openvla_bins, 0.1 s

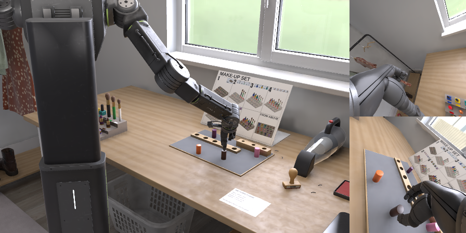R 209 122 1564, 0 93 36, 9 -36 93, 34, tips 13 16 104, 20 62 105, 6 63 105, -8 34 55, -18 32 50. L -489 -512 1764, 0 93 36, 13 36 -93, 81, tips 13 10 103, 18 -89 104, 3 -90 105, -11 -90 102, -24 -88 86. Base. Camera 1511, 0 -93 -36

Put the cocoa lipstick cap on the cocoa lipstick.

128 134 130 128 128 128 107 128 128 128 128 128 128 128 128 128 128 128 128 128 128 128 128 128 128 128 128 128 255 128 128 128 128 128 128 128 128 128 128 128 128 128 128 128 128 128 128
